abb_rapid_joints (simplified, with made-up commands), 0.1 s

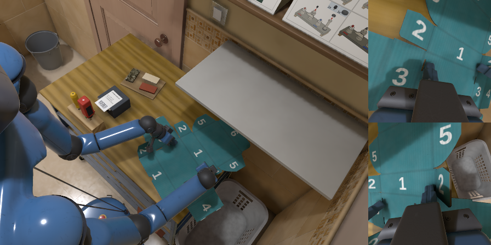R joints -9 18 69 20 -61 -3, 620 -59 20, 39 36 -85, 18 -93 -31, 0. L joints -5 2 90 9 -61 18, 554 141 20, 49 -19 -85, 18 -93 31, 0. Torso joints 775. Base. Camera 212 -401 1241, 31 43 -85, 87 -49 7
T_ROB_R: MoveAbsJ [-9.4,17.8,68.7,19.6,-60.5,-2.6], v10, fine, tool0;
T_ROB_R: g_MoveTo 0.0;
T_ROB_L: MoveAbsJ [-5.1,1.8,89.8,9.5,-61.1,17.9], v10, fine, tool0;
T_ROB_L: g_MoveTo 0.0;
Set_torso [774.7];
Set_base [0.0,0.0,0.0];

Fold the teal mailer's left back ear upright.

T_ROB_R: MoveAbsJ [-9.4,17.6,69.7,18.9,-61.9,-2.0], v40, fine, tool0;
T_ROB_R: g_MoveTo 0.5;
T_ROB_L: MoveAbsJ [-5.2,1.8,90.6,9.8,-62.5,18.0], v40, fine, tool0;
T_ROB_L: g_MoveTo 0.5;
Set_base [0.0,0.1,0.0];
